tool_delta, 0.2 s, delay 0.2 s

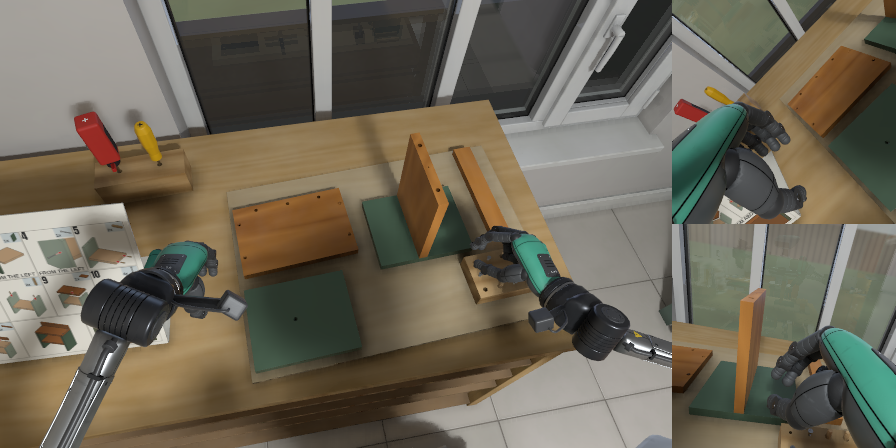R 260 723 358, -55 74 39, 3 -45 89, 16, tips 15 31 125, 24 62 126, 6 62 126, -10 40 66, -21 39 60. L -191 645 259, 1 100 -1, -1 -1 -100, 50, tips 15 -14 124, 21 -79 125, 4 -79 125, -13 -80 121, -28 -81 109. Base. Camera 880, 1 87 50, 100 -1 0

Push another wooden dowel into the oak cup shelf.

R473488501523488476501t500500500i500501500r500500500l500500500 L500500500500500500501t500500500i500500500r500500500l500500500 B500500500
